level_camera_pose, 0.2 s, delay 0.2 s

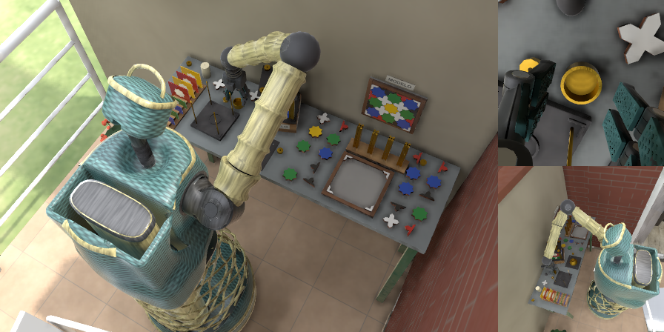R -151 1617 1256, 0 100 0, 91 0 -41, 60. Base. Camera 1678, -5 87 49, 100 6 0
R462904564500600500591500459060 B500500500

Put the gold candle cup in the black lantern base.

R462907564
